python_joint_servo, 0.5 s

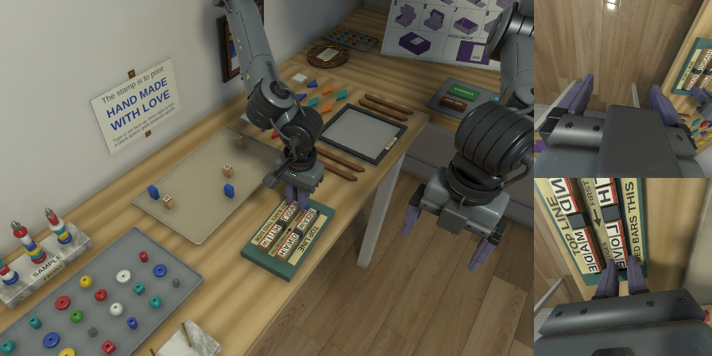R joints 13 20 -65 80 -43 -60 -81, 258 -66 38, 0 1 -100, 8 -100 -1, 19. L joints -15 -9 12 115 -35 -100 20, 330 240 216, 0 0 -100, 0 -100 0, 94. Torso joints 771. Base. Camera 778 247 725, -56 -43 -71, -60 80 -1
right.servo_j([0.220, 0.352, -1.127, 1.394, -0.747, -1.039, -1.415])
right.gripper.move(0.019)
left.servo_j([-0.266, -0.160, 0.204, 2.006, -0.604, -1.742, 0.357])
left.gripper.move(0.094)
torso.move(0.771)
base.move(0.000, 0.000, 0.000)

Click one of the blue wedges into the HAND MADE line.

right.servo_j([0.217, 0.353, -1.120, 1.405, -0.760, -1.047, -1.407])
right.gripper.move(0.030)
